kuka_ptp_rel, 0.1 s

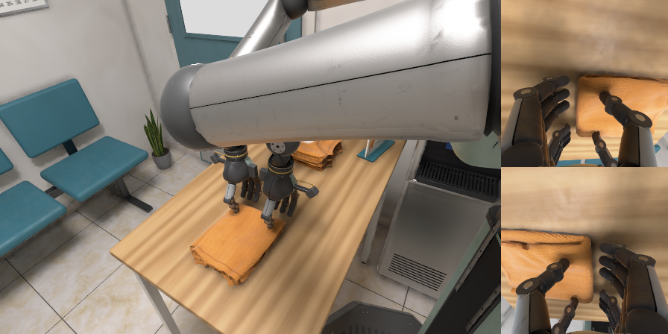R joints 81 25 -119 90 -53 -4 -99, 484 -117 48, -4 10 -99, -29 -95 -8, 45, tips 0 -33 145, 23 31 146, 0 30 147, -23 31 147. L joints 74 -9 -115 85 -70 -18 78, 379 -87 47, 7 5 -100, 29 95 7, 46, tips 0 32 145, 23 -31 146, 0 -31 147, -23 -31 146. Torso joints 844. Base. Camera 245 423 618, 28 -74 -61, -95 -29 -8

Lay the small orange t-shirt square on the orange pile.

R: PTP_REL {A1 -0.07, A2 -0.08, A3 -0.01, A4 -0.12, A5 0.04, A6 0.00, A7 -0.02}
R: GRIP(46.2)
L: PTP_REL {A1 -0.06, A2 -0.07, A3 -0.04, A4 -0.18, A5 0.07, A6 0.01, A7 -0.10}
L: GRIP(45.4)
